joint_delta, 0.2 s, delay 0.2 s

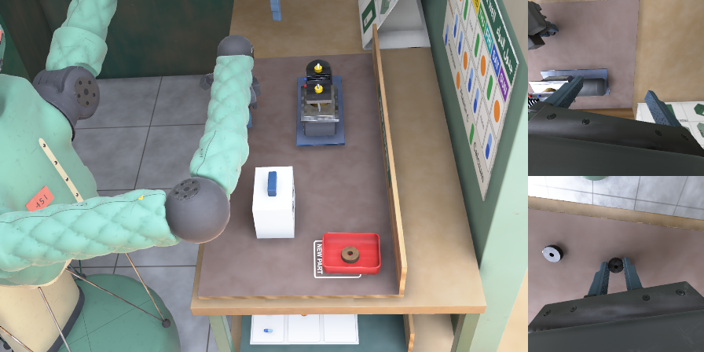R joints 102 -11 -91 96 -79 86 -109, 485 391 29, 0 0 -100, -58 82 0, 26. L joints 16 113 -1 111 117 -96 19, 533 619 237, 0 0 -100, 0 100 0, 110. Torso joints 475. Camera 1005 -724 1125, -27 62 -73, 95 31 -9

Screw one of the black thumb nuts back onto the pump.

R503499504497504504495475
